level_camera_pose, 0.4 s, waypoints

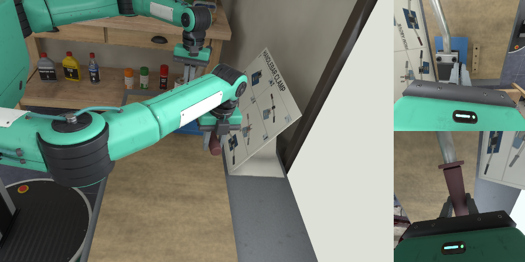R 116 552 582, -1 100 -1, 98 1 20, 32. L 37 510 837, 0 100 -9, -99 1 16, 5. Base. Camera 699, 8 65 75, 99 -13 0
R529638395499600499598501520032 L509627459500600491401501516005 B500500500

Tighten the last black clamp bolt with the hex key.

R529638396500600499598500519000 L501628463494600493417499556000
